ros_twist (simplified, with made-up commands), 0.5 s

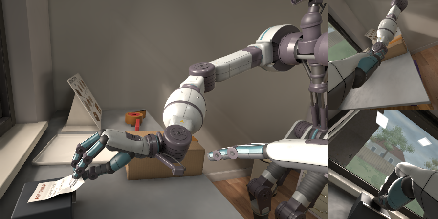R 1007 200 904, 79 1 -61, 61 3 79, 0, tips 21 49 152, 29 63 154, 6 64 154. L 698 460 953, 6 -17 -98, -32 93 -18, 35, tips 72 -128 92, 38 -177 120, 6 -190 126. Base. Camera 972 653 1177, -32 -91 -25, -95 32 7

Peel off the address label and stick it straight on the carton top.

right_twist: {linear: {x: 0.016, y: -0.001, z: 0.123}, angular: {x: 0.00, y: 0.00, z: 0.00}}
right_gripper: {position: 0.000}
right_thumb: {thumb_x: -0.001, thumb_y: -0.007, thumb_z: 0.002}
right_index: {index_x: 0.001, index_y: 0.003, index_z: 0.000}
right_middle: {middle_x: 0.000, middle_y: 0.000, middle_z: 0.000}
left_twist: {linear: {x: 0.000, y: 0.000, z: 0.000}, angular: {x: 0.00, y: 0.00, z: 0.00}}
left_gripper: {position: 0.035}
left_thumb: {thumb_x: 0.000, thumb_y: 0.000, thumb_z: 0.000}
left_index: {index_x: 0.000, index_y: 0.000, index_z: 0.000}
left_middle: {middle_x: 0.000, middle_y: 0.000, middle_z: 0.000}
cmd_vel: {linear: {x: 0.000, y: 0.000}, angular: {z: 0.000}}
